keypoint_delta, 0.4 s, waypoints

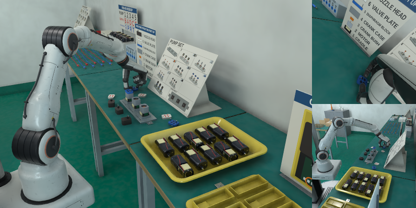R -130 578 1456, 0 100 -1, 75 1 66, 13, tips 25 41 155, 25 88 157, 9 62 96, -14 58 86, -30 57 78. Base. Camera 585, -1 42 91, 100 2 0

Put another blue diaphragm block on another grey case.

R508461478510500509492499492t501510496i501492496m500501497r500502497l500501497 B500500500
